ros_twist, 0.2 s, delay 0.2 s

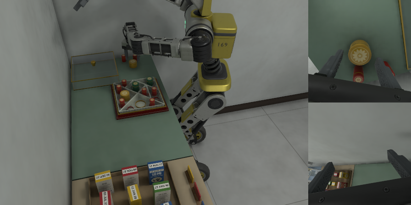R 570 139 1270, 51 70 -50, 52 -71 -47, 110. L 412 -156 817, 0 0 -100, 96 -27 0, 66. Base. Camera 175 1198 1720, 6 -73 -68, -100 -7 0

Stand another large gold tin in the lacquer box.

right_twist: {linear: {x: 0.000, y: 0.000, z: 0.000}, angular: {x: 0.00, y: 0.00, z: 0.00}}
right_gripper: {position: 0.110}
left_twist: {linear: {x: 0.001, y: 0.002, z: -0.013}, angular: {x: 0.00, y: 0.00, z: 0.00}}
left_gripper: {position: 0.066}
cmd_vel: {linear: {x: 0.000, y: 0.000}, angular: {z: 0.00}}
